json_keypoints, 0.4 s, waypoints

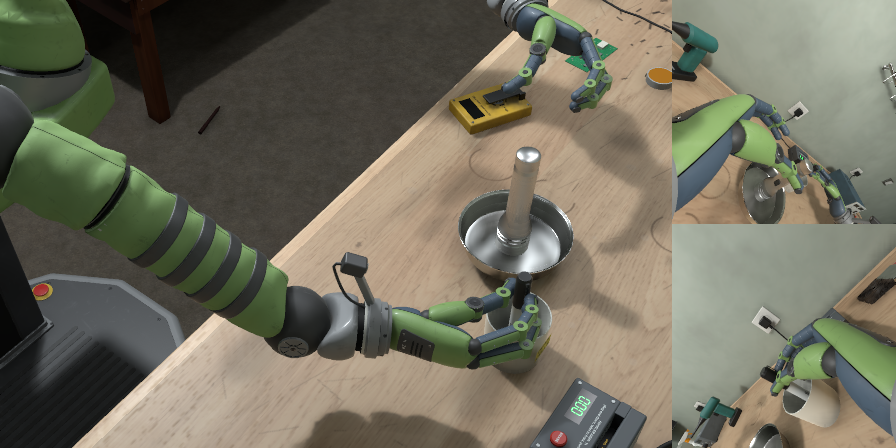R 855 221 109, 31 95 -10, 95 -31 -2, 17, tips 15 26 147, 23 57 143, 6 58 143. L 742 469 191, 31 -94 -16, -95 -31 0, 69, tips 15 1 145, 24 -83 144, 6 -84 144. Camera 1082 -390 904, -42 53 -73, 79 61 -2
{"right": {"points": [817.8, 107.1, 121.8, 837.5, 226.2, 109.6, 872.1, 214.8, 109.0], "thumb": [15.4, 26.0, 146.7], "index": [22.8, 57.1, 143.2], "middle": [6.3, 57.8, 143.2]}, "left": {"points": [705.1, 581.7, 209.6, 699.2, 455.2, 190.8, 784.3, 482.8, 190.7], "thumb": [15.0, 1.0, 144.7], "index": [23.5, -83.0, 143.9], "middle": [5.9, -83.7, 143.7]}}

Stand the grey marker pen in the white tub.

{"right": {"points": [818.0, 107.7, 122.4, 834.9, 227.8, 110.3, 875.2, 214.6, 109.6], "thumb": [14.9, 22.2, 146.7], "index": [22.9, 60.7, 143.5], "middle": [6.3, 61.2, 143.5]}, "left": {"points": [705.1, 581.6, 209.6, 699.2, 455.1, 190.9, 784.3, 482.8, 190.7], "thumb": [15.0, 1.8, 144.3], "index": [23.5, -82.8, 143.9], "middle": [5.8, -83.2, 143.7]}}
